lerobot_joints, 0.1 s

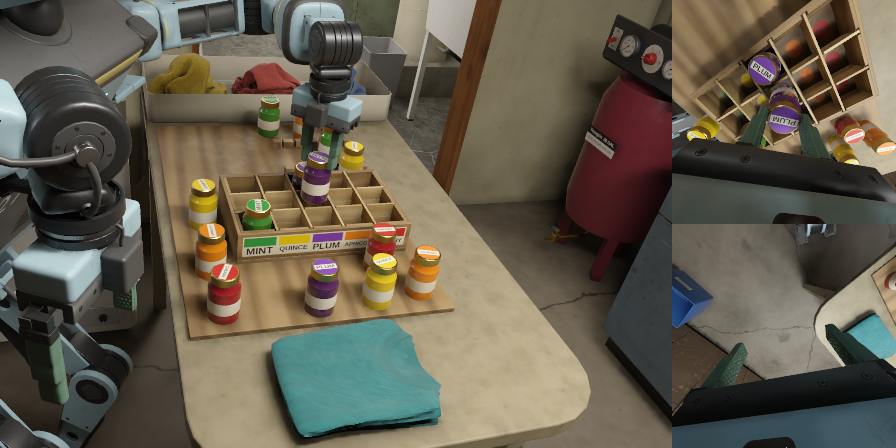R joints 17 123 31 124 124 -84 45, 379 -324 1040, 0 0 -100, 0 100 0, 110. L joints 125 63 -86 117 96 -96 -51, 452 303 928, 0 -1 -100, 97 -26 0, 42. Torso joints 354. Base. Camera 625 -697 1470, -10 83 -55, 97 21 13
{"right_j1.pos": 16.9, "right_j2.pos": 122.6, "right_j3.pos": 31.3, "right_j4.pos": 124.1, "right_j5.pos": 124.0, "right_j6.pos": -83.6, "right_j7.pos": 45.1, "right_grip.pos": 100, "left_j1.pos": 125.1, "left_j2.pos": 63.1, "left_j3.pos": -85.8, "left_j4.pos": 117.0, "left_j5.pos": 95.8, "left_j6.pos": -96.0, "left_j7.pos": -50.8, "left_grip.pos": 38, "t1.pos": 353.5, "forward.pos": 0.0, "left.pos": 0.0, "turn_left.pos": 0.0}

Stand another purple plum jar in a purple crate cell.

{"right_j1.pos": 16.9, "right_j2.pos": 122.6, "right_j3.pos": 31.3, "right_j4.pos": 124.1, "right_j5.pos": 124.0, "right_j6.pos": -83.6, "right_j7.pos": 45.1, "right_grip.pos": 100, "left_j1.pos": 121.6, "left_j2.pos": 63.5, "left_j3.pos": -86.9, "left_j4.pos": 117.7, "left_j5.pos": 92.4, "left_j6.pos": -92.9, "left_j7.pos": -50.8, "left_grip.pos": 31, "t1.pos": 353.6, "forward.pos": -0.1, "left.pos": 0.0, "turn_left.pos": 0.0}
